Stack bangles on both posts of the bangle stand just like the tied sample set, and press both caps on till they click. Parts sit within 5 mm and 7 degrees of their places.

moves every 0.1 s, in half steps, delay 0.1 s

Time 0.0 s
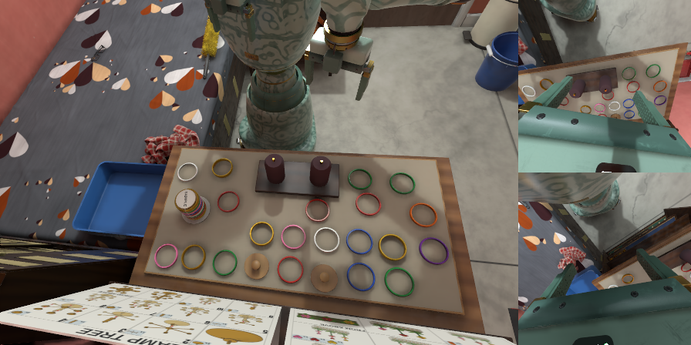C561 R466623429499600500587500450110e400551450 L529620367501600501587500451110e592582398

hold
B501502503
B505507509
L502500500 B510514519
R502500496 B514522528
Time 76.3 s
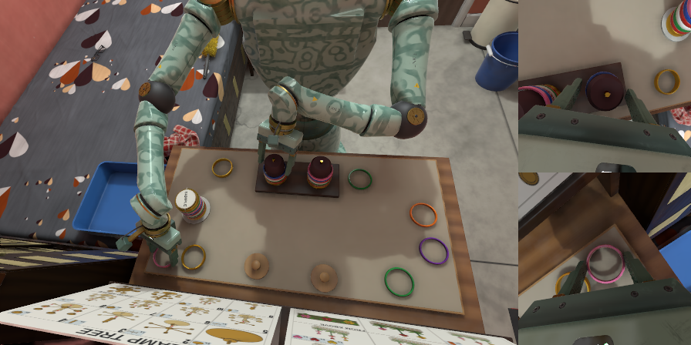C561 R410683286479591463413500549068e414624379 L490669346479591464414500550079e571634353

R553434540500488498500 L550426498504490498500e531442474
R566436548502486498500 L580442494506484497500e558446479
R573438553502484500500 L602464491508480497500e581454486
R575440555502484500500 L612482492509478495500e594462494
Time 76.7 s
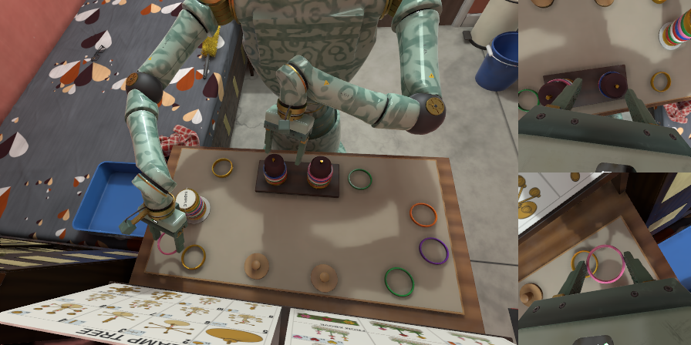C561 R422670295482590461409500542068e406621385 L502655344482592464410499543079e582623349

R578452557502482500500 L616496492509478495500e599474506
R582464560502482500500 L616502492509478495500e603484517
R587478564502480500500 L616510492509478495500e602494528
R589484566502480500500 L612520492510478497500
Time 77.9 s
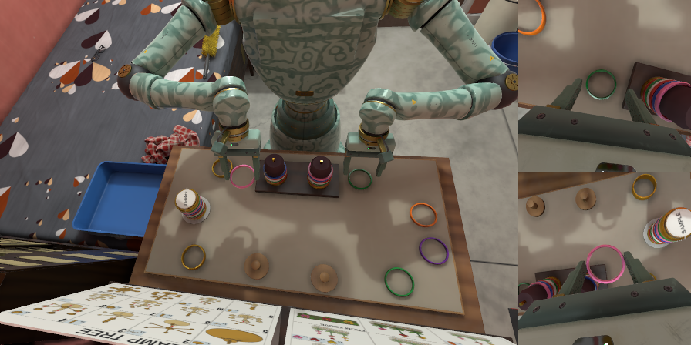C561 R474655334499590457400500502068e409615380 L553682341497597475401500511079e625635371

R575494555502484500500 L500514502
R560502545502486500500
R538510530500490498500
R520514516
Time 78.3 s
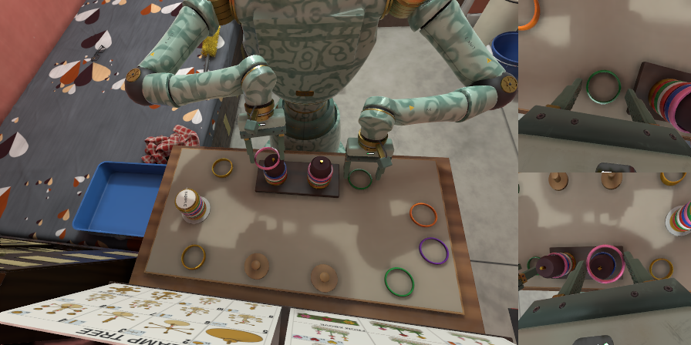C561 R489655344503591458400499491068e416614375 L553685341497597475401500511079e625637371

hold
hold
R500500502
hold
R500502500 L500500500
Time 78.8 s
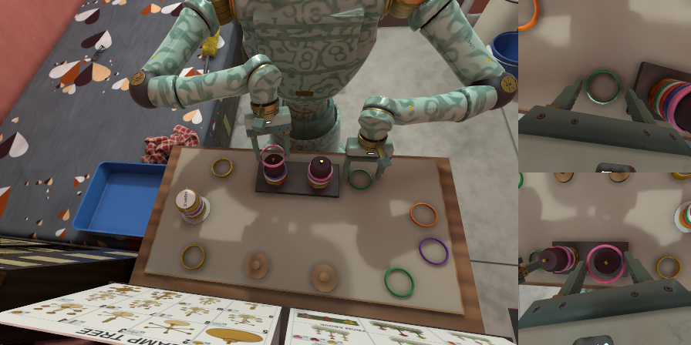C561 R490657345505590458401500490068e416615375 L553684341497597474401500511079e625637371

R500512500 L500504500
R500526500 L500510502
R500542500 L500516502
R500552500 L500518502
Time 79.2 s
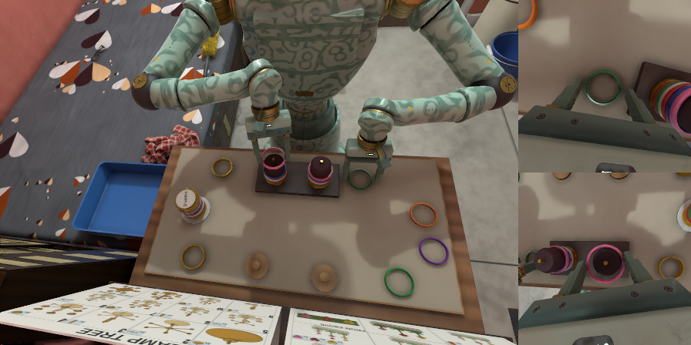C561 R490663345504591458401500490068e416619376 L553687341497597475401500511079e625638372

R498550500500500500500 L500516502
R498540500 L500510502
R500526502 L500506500
R500514502
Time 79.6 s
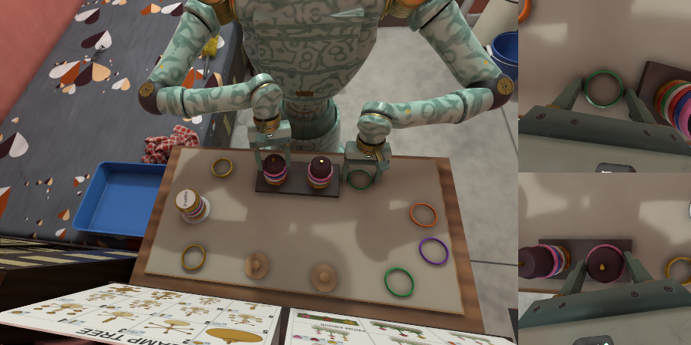C561 R490671345504591458401500490068e416626378 L553689341497597475401500511079e624639373

hold
hold
hold
R500498500500500500510 L500500502500498500486
hold
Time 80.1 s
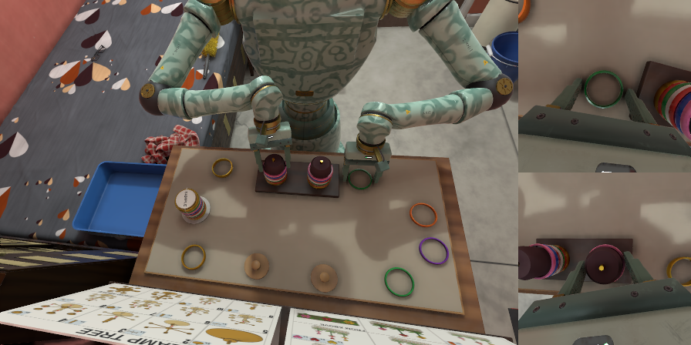C561 R490671345505591458401500490076e416626378 L553689341497597474401500511068e624639373

L500500502500500500500
hold
R500490502 L500490500500500500494e498502500
R500472502 L500474500
R496450497 L494456501500502500500
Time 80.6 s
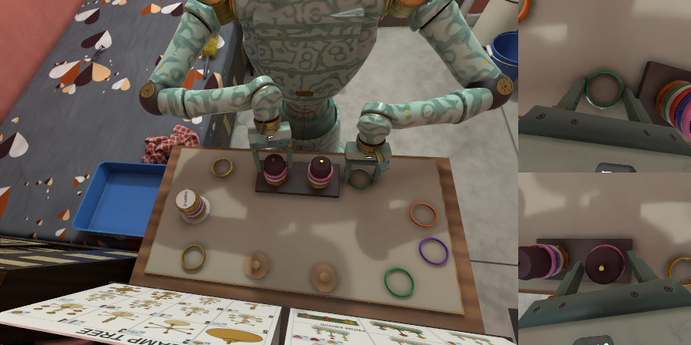C561 R490670345505591458401500490078e416624377 L553688341497597475401500510068e624639373

R488430487 L486438502500504500500
R470434469 L472426501500506500500
R447454448500502500500 L460418501500508500500
R431484432 L450418502500510498500
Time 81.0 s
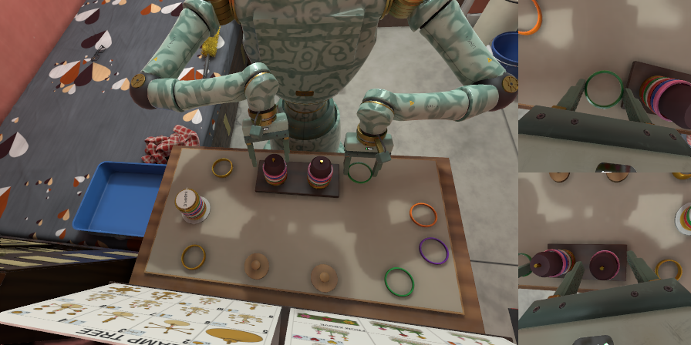C561 R486657340505591458401500490078e412616378 L549675341496597474401499514068e621631365

R426508425500502500500 L444418503500510498500
R424524425500504500500 L436428502502512500500
R424530425 L426442501502514500500
R424530425 L422462504500516500500
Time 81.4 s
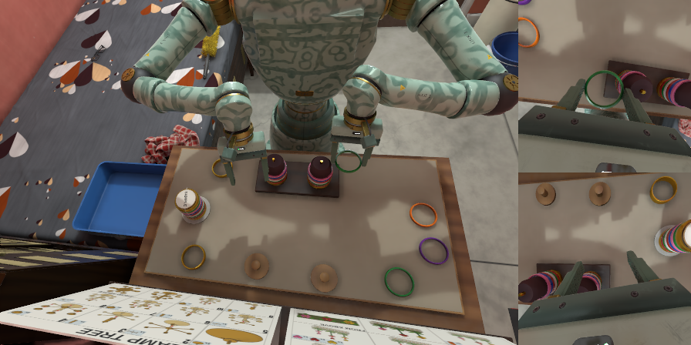C561 R469660323503591459400500492078e406619384 L534658341494597475403500523068e608620354

R424530425498502500500 L430484503500514500500e435500476
R424530425498504500500 L450502502500510502500e452516490
R426530425 L470512502500506502500
R426528425498502500500 L488510501
